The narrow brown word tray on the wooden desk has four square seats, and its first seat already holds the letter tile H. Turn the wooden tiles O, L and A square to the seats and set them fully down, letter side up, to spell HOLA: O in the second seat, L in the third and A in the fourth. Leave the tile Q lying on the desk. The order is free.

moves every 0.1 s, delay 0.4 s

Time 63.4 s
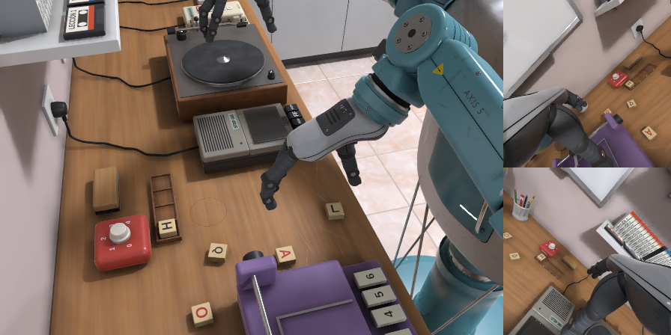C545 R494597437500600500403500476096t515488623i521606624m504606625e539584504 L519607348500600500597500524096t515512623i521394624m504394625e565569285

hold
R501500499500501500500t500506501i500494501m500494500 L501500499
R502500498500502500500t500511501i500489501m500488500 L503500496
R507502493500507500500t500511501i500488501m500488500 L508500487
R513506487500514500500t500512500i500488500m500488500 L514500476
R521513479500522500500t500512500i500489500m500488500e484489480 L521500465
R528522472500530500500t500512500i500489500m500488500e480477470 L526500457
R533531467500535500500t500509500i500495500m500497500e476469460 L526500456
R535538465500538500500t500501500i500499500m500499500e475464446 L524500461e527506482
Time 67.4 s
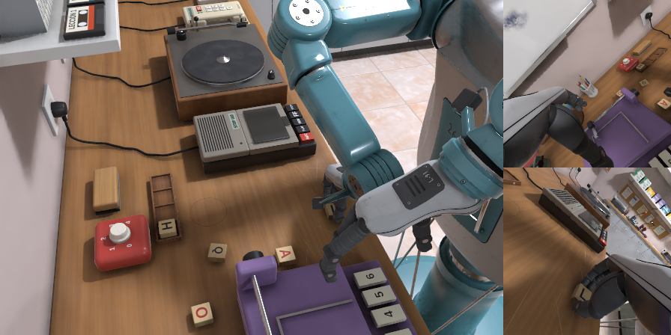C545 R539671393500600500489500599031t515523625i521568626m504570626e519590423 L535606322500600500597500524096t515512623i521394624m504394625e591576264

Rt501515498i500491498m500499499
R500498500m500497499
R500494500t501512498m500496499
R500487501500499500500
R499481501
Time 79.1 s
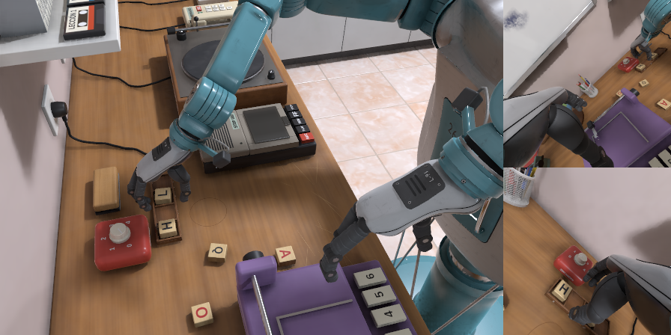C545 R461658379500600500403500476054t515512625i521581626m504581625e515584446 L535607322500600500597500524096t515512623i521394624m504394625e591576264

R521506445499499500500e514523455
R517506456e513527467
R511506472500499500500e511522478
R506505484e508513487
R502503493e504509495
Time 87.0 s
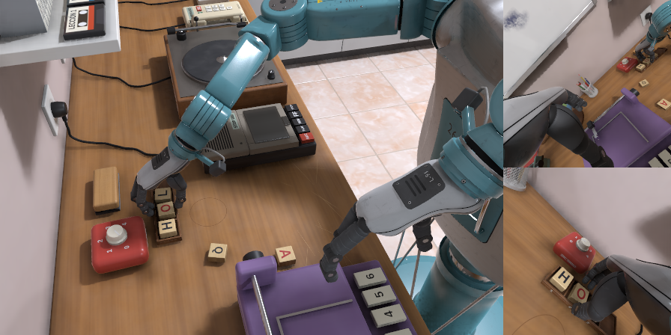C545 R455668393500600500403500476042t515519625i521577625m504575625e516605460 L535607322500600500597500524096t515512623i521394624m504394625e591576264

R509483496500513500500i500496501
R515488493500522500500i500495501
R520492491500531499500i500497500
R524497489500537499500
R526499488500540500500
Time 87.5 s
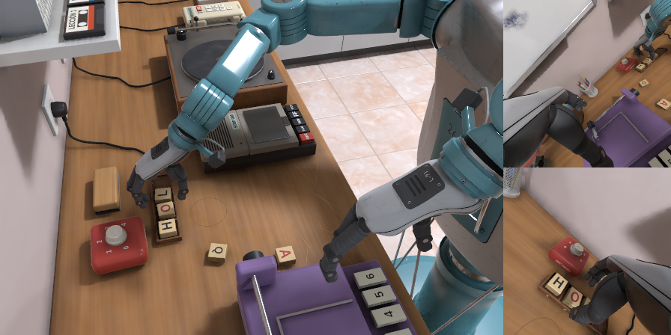C545 R456660392500600500401500485056t515512625i521584625m504581625e516601460 L535607322500600500597500524096t515512623i521394624m504394625e591576264

R526500488501541500500
R527500488501541500500
R528501488501541499500e507503455
R528501488500542499500e508494453
R527501488501542500500e511487455
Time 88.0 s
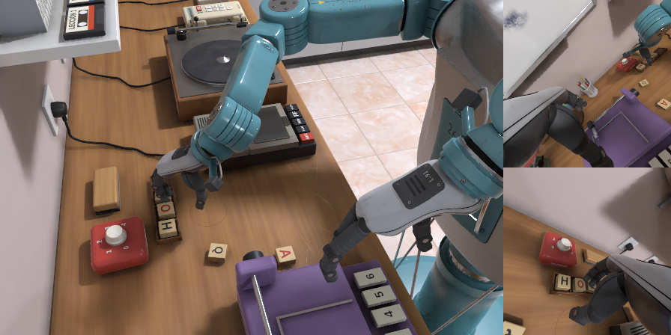C545 R468658387500600499412500547054t515512625i521581625m504581625e515601444 L535607322500600500597500524096t515512623i521394624m504394625e591576264

R526500488501541500500e513493458
R526499488500541500500e514499462
R527500488500541500500e516497466
R527500489500541500500e515493468
R526499488500541500500e516493472
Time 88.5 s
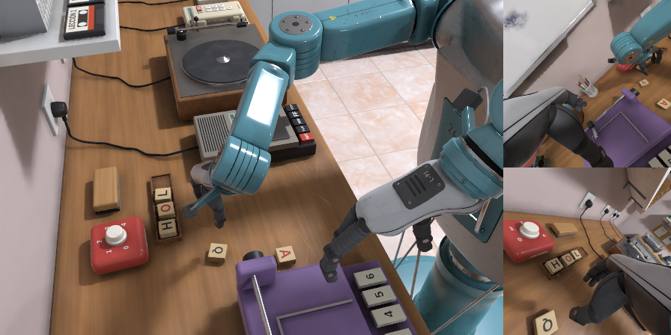C545 R482658381500600500467500594054t515512625i521581625m504581625e519599422 L535607322500600500597500524096t515512623i521394624m504394625e591576264

R526500488500541500500e514497477
R526501488500541499500e510501486
R527502489500541499500e501506499
R527504489500541499500
R526506490500540499500
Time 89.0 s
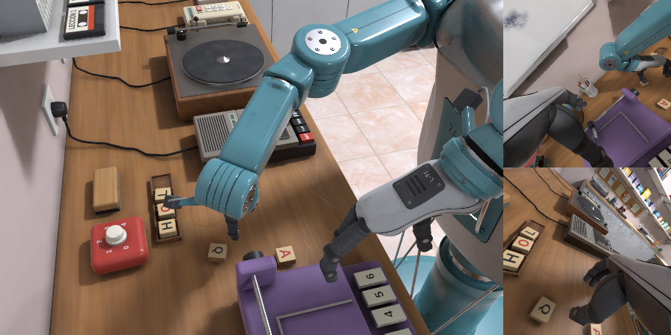C545 R497658374499600500546500589054t515512625i521581625m504581625e527597407 L535607322500600500597500524096t515512623i521394624m504394625e591576264

R524507490499537500500
R520507492499531500500
R515506494499524499500
R509505496499515499500
R505504498499507499500
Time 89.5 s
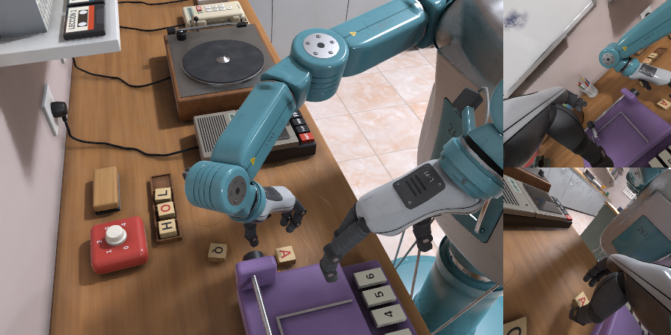C545 R509660369499600501590501544054t515512625i521581625m504581625e524599412 L535607322500600500597500524096t515512623i521394624m504394625e591576264

hold
R500502500500500500500
hold
hold
hold
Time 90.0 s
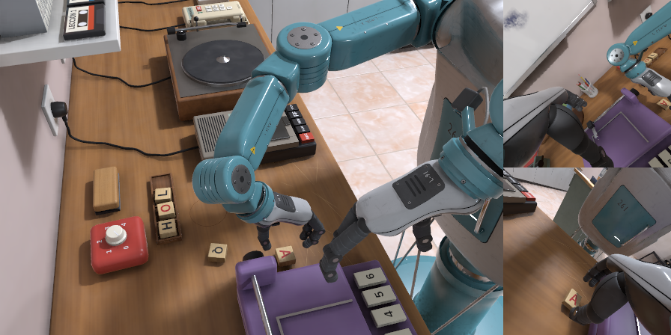C545 R514662367500600500598500521054t515512625i521581625m504581625e521601419 L535607322500600500597500524096t515512623i521394624m504394625e591576264

R500504501t500502500i500497500m500497500
R500508501t500505500i500495500m500495500
R500512501i500495500e502513500
R500514500t500505500i500495500m500495500
R500514500t500504500i500495500m500495500
R500512500t500504500i500495500m500495500
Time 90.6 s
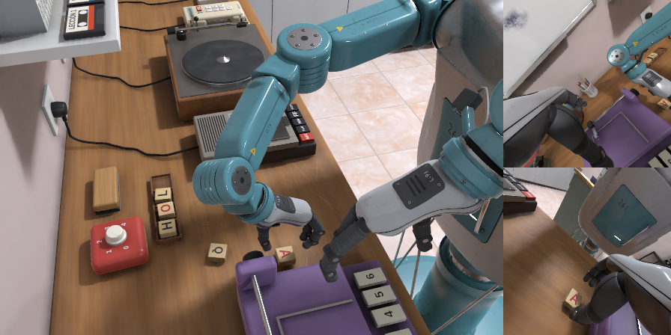C545 R514664367500600500598500521052t515513625i521580625m504580625e521602419 L535607322500600500597500524096t515512623i521394624m504394625e591576264

R500508500t500505500i500495500m500495500
R500505500t500505500i500495500m500495500
Rt500505500i500495500m500495500
R500501500t500505500i500495500m500495500
Rt500501500i500499500m501500500
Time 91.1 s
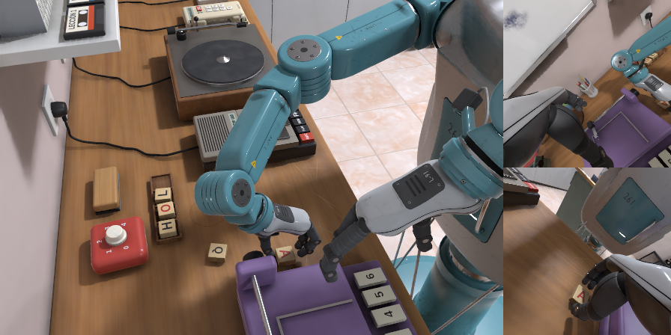C545 R514670367500600500598500521038t515520625i521572625m504572625e522607418 L535607322500600500597500524096t515512623i521394624m504394625e591576264

Rt500505498i500498499m500500499
Rt501509498i500496499m500498499
Rt501512497i500493498m500497499
Rt501510498m500496499
R500498500t501510498
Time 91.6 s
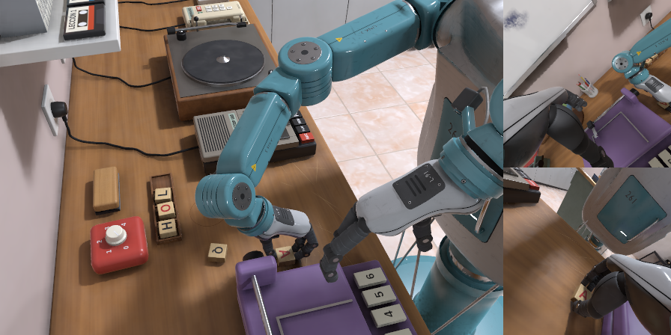C545 R514671367500600500598500521030t515524624i521568625m504568625e523607417 L535607322500600500597500524096t515512623i521394624m504394625e591576264

R500494500
R500487500500499500500
R500481500
R497478502500496500500
R493478505500490500500
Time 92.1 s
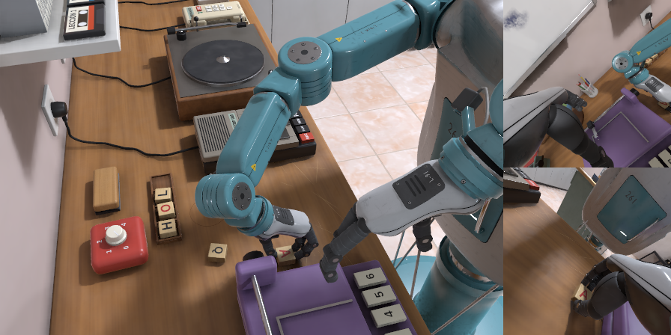C545 R514670367500600500598500521028t515525624i521567625m504568625e522607418 L535607322500600500597500524096t515512623i521394624m504394625e591576264

R487481509500482500500
R481487513500474500500
R476494517501467500500
R473498520501462500500
R472499520501459500500
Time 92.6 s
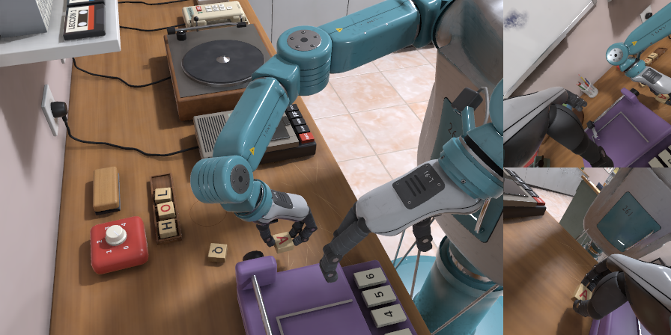C545 R511660369500600500594500535028t515525624i521567625m504568625e522601417 L535607322500600500597500524096t515512623i521394624m504394625e591576264

R471499521500458500500
R471500521500459501500
R471500521500459501500e488494521
R471500521501459500500e488500528
R471500520500459500500e487497532
